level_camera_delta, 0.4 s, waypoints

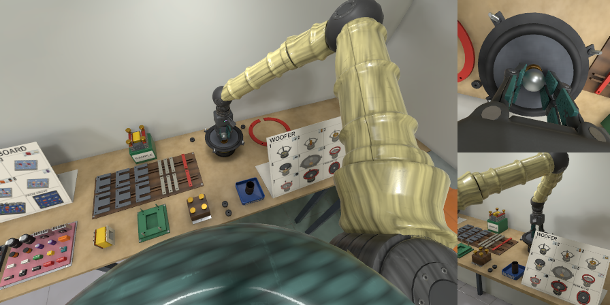R -26 731 688, 0 100 0, -94 0 -35, 39. Base. Head -19 52. Camera 848, 0 79 61, 100 0 0

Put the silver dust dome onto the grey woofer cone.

R500504499500500500497 B500500500
